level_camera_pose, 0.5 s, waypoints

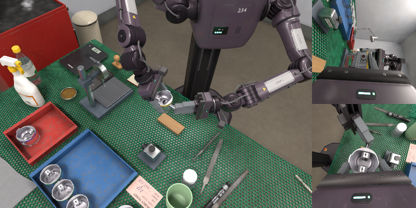R 37 680 542, 52 84 -16, -31 1 -95, 73. L 88 678 507, -99 0 -15, 0 -100 0, 23. Camera 852, 1 79 62, 100 -1 0
R509670386552584484469501405073 L522669377401500485500400500023

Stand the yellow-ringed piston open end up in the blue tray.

R509670386552584484469501405055 L525667374401500485500400500023
